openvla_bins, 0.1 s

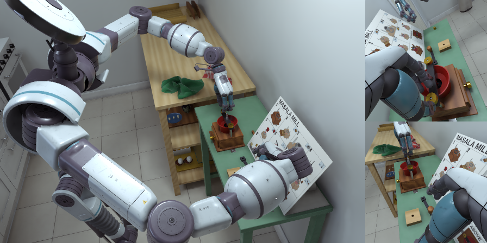R 276 167 1206, -44 55 71, 36 -62 70, 119, tips 21 -14 152, 30 130 154, 6 130 154. L 203 -77 1550, 10 77 64, -42 -55 72, 28, tips 22 -34 153, 34 -83 155, 9 -82 155. Base. Camera 1111, -11 -77 -63

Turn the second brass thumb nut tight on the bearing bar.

128 128 128 128 128 128 255 128 128 128 128 128 128 128 128 128 128 128 128 126 112 114 61 128 128 128 128 128 128 128 128 128 128 128 128
